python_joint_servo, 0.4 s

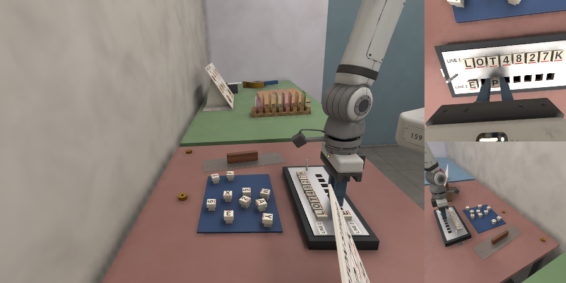R joints -2 38 122 0 19 -153, 498 16 42, 0 0 -100, -41 -91 0, 20. Torso joints 540. Base. Camera 894 394 397, -27 -89 -37, -94 32 -9
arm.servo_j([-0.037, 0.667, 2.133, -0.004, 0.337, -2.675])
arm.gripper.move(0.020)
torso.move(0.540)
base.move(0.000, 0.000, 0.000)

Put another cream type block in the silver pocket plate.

arm.servo_j([-0.037, 0.667, 2.133, -0.004, 0.337, -2.684])
arm.gripper.move(0.035)
base.move(0.000, 0.000, -0.001)
